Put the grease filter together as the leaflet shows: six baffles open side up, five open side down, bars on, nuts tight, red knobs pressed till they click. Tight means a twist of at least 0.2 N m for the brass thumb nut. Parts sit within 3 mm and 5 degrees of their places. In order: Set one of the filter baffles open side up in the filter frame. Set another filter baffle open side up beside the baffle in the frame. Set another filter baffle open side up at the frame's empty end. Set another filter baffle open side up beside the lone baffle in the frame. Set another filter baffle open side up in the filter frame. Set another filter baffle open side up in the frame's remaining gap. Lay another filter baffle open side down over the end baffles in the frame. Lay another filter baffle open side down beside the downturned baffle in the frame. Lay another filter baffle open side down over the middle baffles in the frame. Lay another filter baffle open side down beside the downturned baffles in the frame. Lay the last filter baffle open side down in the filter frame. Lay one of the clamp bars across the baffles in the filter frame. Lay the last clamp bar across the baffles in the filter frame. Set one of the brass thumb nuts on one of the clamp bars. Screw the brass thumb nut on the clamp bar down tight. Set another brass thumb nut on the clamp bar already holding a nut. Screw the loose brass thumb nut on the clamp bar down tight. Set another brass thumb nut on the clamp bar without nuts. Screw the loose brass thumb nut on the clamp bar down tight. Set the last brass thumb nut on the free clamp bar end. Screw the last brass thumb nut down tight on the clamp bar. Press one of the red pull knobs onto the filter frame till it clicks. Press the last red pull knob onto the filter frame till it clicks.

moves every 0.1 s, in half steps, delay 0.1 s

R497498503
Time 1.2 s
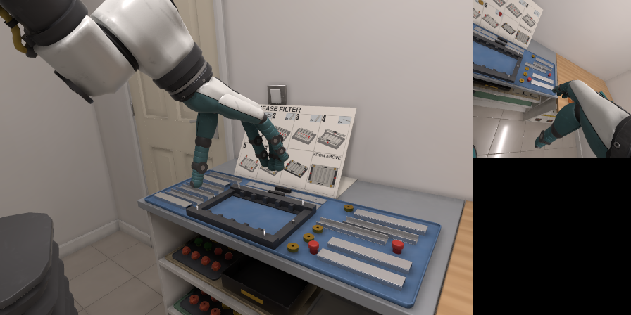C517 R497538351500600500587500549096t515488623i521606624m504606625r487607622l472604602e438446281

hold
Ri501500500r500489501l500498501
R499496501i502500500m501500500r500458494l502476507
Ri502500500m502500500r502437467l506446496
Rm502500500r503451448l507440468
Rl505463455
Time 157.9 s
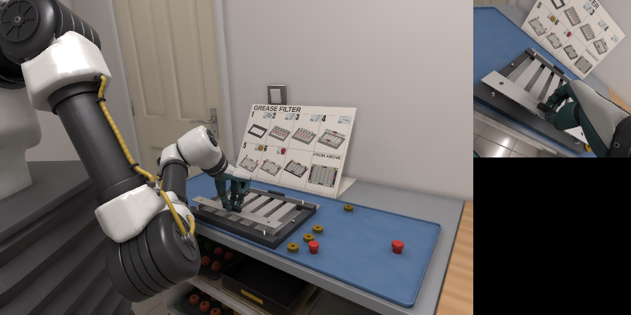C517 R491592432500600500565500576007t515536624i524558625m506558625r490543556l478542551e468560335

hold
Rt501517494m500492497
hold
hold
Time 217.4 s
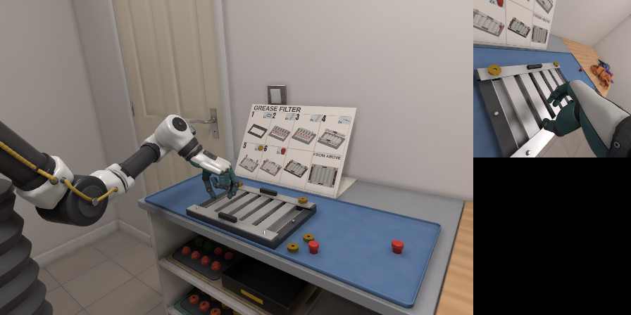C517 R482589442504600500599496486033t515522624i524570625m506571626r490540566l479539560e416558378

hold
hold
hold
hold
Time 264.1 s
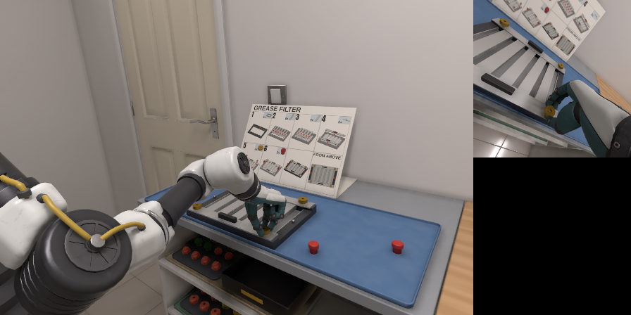C517 R510597409503600503571496570016t509531623i524561625m507564624r490541557l478541552e450551321

R499496499500502500500
hold
Rt515532486r499502499
hold
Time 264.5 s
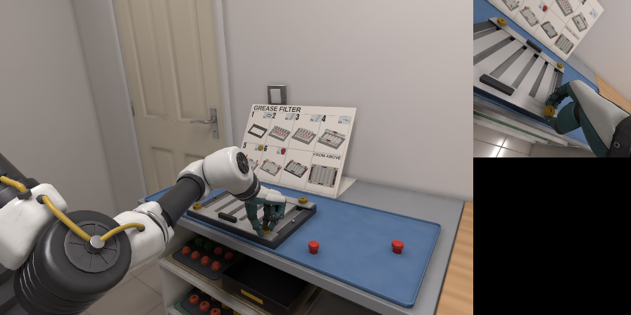C517 R510597409503600503571496570016t510531623i524562625m507563624r490542556l478542551e450551320

R499496501500504500500
R499496501500516500500t516532486i497483493
R497496500500530500500
R497496500500530500500
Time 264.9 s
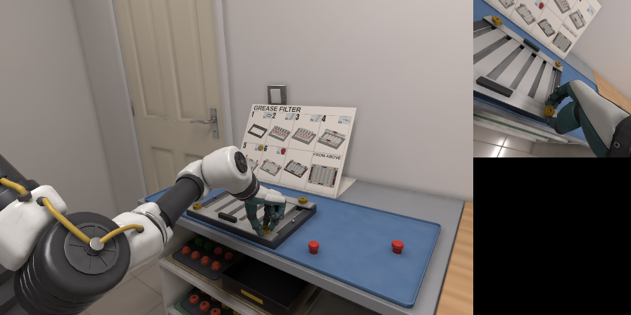C517 R510597408503600503578496562016t511531624i525561625m507563624r490543556l478542551e448553322

R497496503500524500500
R497496503500514500500t517532485i495483493
hold
hold
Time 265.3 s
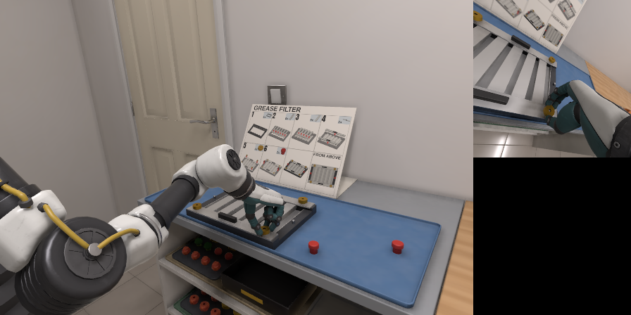C517 R510597408503600503584496554016t511531624i524562625m507563624r490543556l478542551e446555325

Rt510517495i498491497m499492497
Rt499500500i501500500m500500501
Rt500498500i501502500m500502500
Rt501496500i501504500m500504500
R497498500499502499500t503493500i500508500m500508500r500499502l500499502
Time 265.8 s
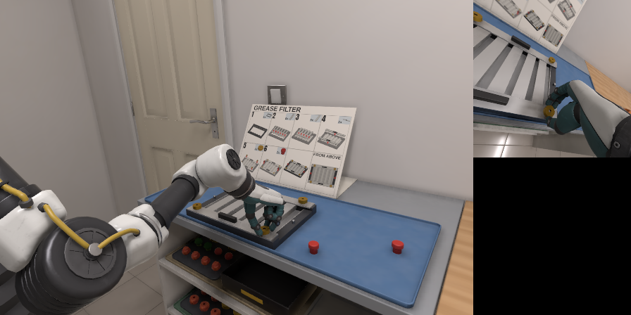C517 R510597409503600503584496554021t509528624i525563625m507565625r490543556l478542551e446555325

Rt505493500i499507500m500508500r501497503l500500503
Rt503497500m500502500r500499505l500499504
Rt502500500i499501500m500499500r500499503l500500503
R497492500r500500502l501498504
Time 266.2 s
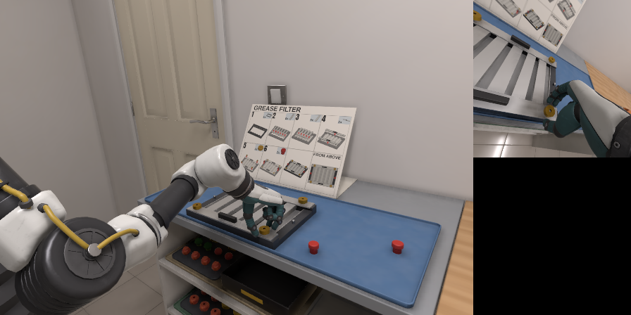C517 R510597409503600502585496553034t514522624i524571625m507571625r490541561l478541555e446555325

R497484500r500500502
R506476497r500500502l501499503
R521474490r500500502
R541478482500502503500r500500502
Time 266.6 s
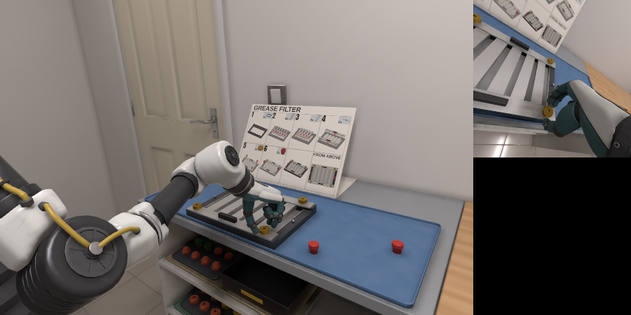C517 R511594408504600502585496553033t514523624i524571625m507571625r490541563l478539559e449553324

R558484473r500500502
R568490472499504501500r500500502
R571496469499504501500
R565502472499502501500
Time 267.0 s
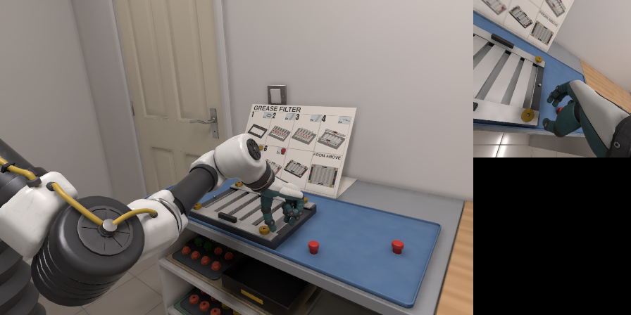C517 R524592403502600501586498551033t514523624i524571625m507571625r490541565l479539559e457546323

R554504475499502501500
R542504480499502501500
R531502486
R517500492
